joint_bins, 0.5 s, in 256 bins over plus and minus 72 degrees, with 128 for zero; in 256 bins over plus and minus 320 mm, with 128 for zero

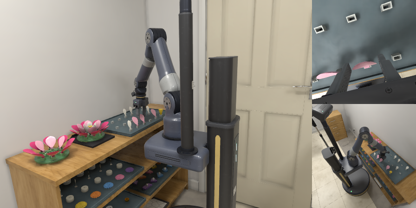R joints 28 34 101 2 43 -29, 423 -185 68, 5 0 -100, -1 -100 0, 56. Torso joints 478. Base. Camera -411 939 468, 52 -82 -22, -85 -53 -4

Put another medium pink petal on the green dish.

128 128 128 128 128 128 113 128 128 128 128
